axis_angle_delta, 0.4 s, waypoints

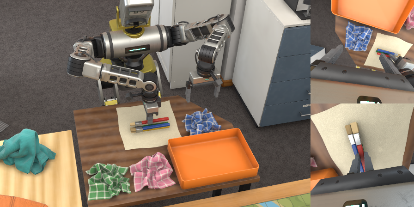R 431 -29 845, 0 0 -100, -100 4 0, 13. L 503 168 995, 0 0 -100, 0 -100 0, 110. Base. Camera 1727 -407 2164, -71 22 -67, 28 96 2

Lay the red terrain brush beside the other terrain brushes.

right position: 0.0 0.0 -0.8; gripper: 1.0
left position: 0.0 0.0 0.0
base: 0.0 0.0 0.0
